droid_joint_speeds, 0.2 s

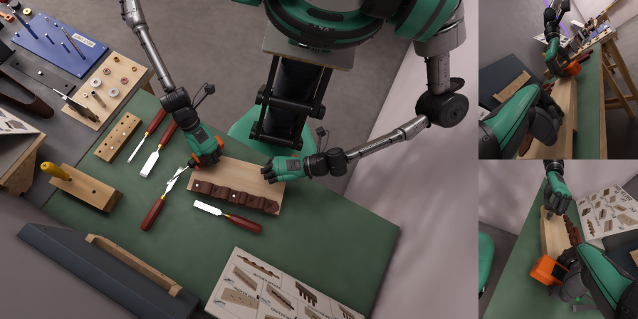R joints 68 78 -97 117 86 -30 -24, 379 -226 880, 0 0 -100, 56 83 0, 38, tips 15 17 125, 21 70 126, 4 69 126, -12 70 122, -28 69 109. L joints 32 40 -62 102 85 -30 -48, 395 -31 867, 12 -40 -91, -23 88 -42, 0, tips 21 -44 81, 17 -48 125, 6 -44 74, -10 -40 66, -22 -39 60. Torso joints 338. Base. Camera 679 -84 1732, -33 -5 -94, -25 97 4

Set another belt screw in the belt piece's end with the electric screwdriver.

[0.00, 0.00, 0.00, 0.00, 0.01, 0.00, -0.01, 0.79, 0.000, 0.013, -0.004, 0.000, -0.017, -0.004, 0.000, -0.015, -0.003, 0.000, -0.012, -0.004, 0.000, -0.017, 0.000, 0.00, 0.00, 0.00, 0.00, 0.00, 0.00, 0.00, 1.00, 0.000, 0.000, 0.000, 0.000, 0.000, 0.000, 0.000, 0.000, 0.000, 0.000, 0.000, 0.000, 0.000, 0.000, 0.000, 0.000, 0.000, 0.000, 0.00]
